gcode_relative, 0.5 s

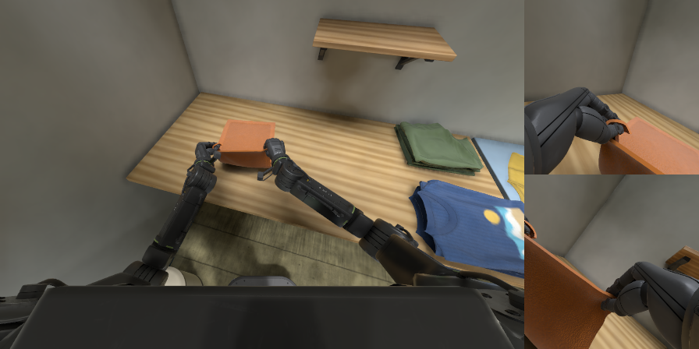R 596 -16 139, 61 23 -76, 76 10 64, 0, tips 13 33 105, 18 43 106, 4 40 105, -10 38 103, -23 40 91. L 603 181 147, 77 -41 -49, -57 -79 -22, 0, tips 16 -33 104, 19 -43 106, 2 -40 106, -11 -39 102, -23 -40 92. Base. Head 0 55. Camera 126 0 642, 57 0 -82, 0 -100 0

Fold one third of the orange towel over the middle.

T1 G91 G1 X-49.2 Y4.7 Z-44.3 A-1.5 B2.5 C-1.4 S0.0
T2 G91 G1 X-45.6 Y5.8 Z-39.1 A-5.8 B5.4 C3.7 S0.0
